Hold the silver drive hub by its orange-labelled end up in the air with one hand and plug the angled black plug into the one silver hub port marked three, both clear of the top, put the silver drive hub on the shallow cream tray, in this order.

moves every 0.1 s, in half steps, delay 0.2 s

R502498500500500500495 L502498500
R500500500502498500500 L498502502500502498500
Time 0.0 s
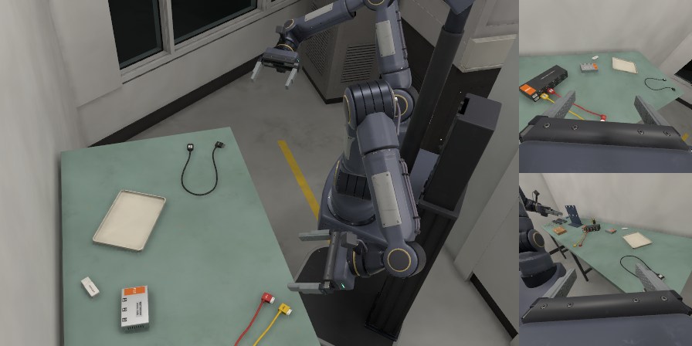C543 R518712580465534413409509541110e600647611 L529710406417549529523482596110e562638452

R498504498504494500490 L492504504498504496497
R494512498508488498500 L478512510496510490500
R488518498512482494484 L464520514494514482500
R482524496516476494500 L452526517490518476500
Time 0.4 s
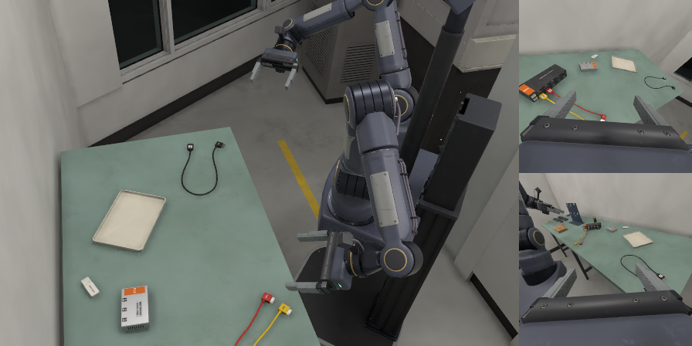C543 R517713579469537413407509537110e598648611 L527711407420552531526482595107e562638453

R478526496520470496479 L444530521488522474496
R478528496522468496500 L442532521488524472500
R478528496522470496485 L442532519486524472500
R478528496522470498500 L442530519484522474500
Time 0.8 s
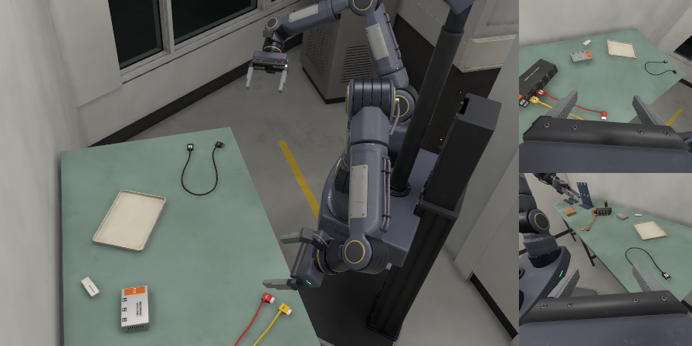C543 R513719579488550414402508519089e586653610 L515718411437568538537483591103e563637455

R478528498522470500495 L442530519484522476497
R478526498522470502500 L446530517484522476500
R478526498522468502495 L444530517482524476500
R476528500522468502500 L442530517480524476500
